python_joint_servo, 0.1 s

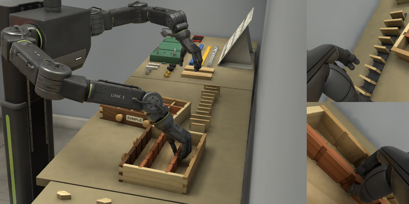R joints 83 30 -99 72 67 -41 34, 670 -123 37, 3 2 -100, 94 33 3, 6, tips 13 27 104, 18 46 106, 3 45 105, -10 43 102, -24 42 92. L joints 98 88 -93 120 81 -59 20, 463 352 169, 0 0 -100, -97 26 0, 70, tips 13 2 104, 19 -82 105, 4 -79 105, -10 -58 97, -22 -67 93. Torso joints 720. Base. Camera 1194 -1267 720, -45 81 -38, 87 50 4
right.servo_j([1.447, 0.527, -1.723, 1.251, 1.172, -0.723, 0.598])
right.gripper.move(0.006)
right.move_thumb(0.013, 0.027, 0.104)
right.move_index(0.018, 0.046, 0.106)
right.move_middle(0.003, 0.045, 0.105)
right.move_ring(-0.010, 0.043, 0.102)
right.move_little(-0.024, 0.042, 0.092)
left.servo_j([1.707, 1.542, -1.616, 2.093, 1.416, -1.030, 0.341])
left.gripper.move(0.070)
left.move_thumb(0.013, 0.002, 0.104)
left.move_index(0.019, -0.082, 0.105)
left.move_middle(0.004, -0.079, 0.105)
left.move_ring(-0.010, -0.058, 0.097)
left.move_little(-0.022, -0.067, 0.093)
torso.move(0.720)
base.move(0.000, 0.000, 0.000)

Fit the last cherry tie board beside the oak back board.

right.servo_j([1.444, 0.527, -1.724, 1.250, 1.170, -0.722, 0.600])
right.gripper.move(0.000)
right.move_thumb(0.014, 0.065, 0.082)
right.move_index(0.015, 0.019, 0.090)
right.move_middle(0.003, 0.038, 0.102)
right.move_ring(-0.009, 0.036, 0.099)
right.move_little(-0.021, 0.040, 0.091)
left.servo_j([1.708, 1.541, -1.616, 2.093, 1.417, -1.030, 0.341])
left.gripper.move(0.081)
left.move_thumb(0.013, 0.009, 0.103)
left.move_index(0.020, -0.088, 0.105)
left.move_middle(0.006, -0.089, 0.105)
left.move_ring(-0.009, -0.033, 0.058)
left.move_little(-0.017, -0.031, 0.057)
